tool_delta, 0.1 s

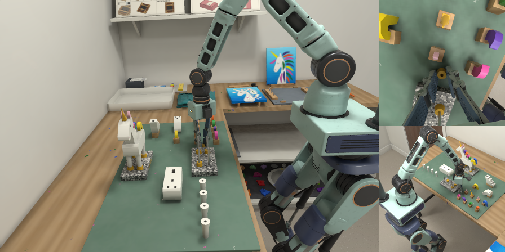R 32 515 945, 0 100 0, 87 0 50, 21. Base. Camera 547, -2 42 91, 100 4 0

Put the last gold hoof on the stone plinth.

R500500494500500500494
